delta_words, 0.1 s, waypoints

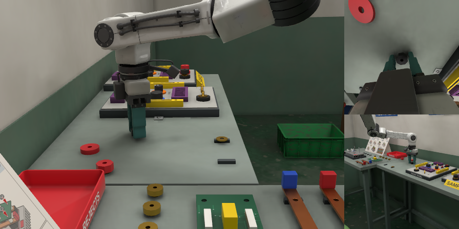R -88 292 815, 0 100 0, -29 0 96, 38. Base. Camera 310, -1 30 95, 100 3 0

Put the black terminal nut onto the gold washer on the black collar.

R right 0 cw 1 close 12 B500500500
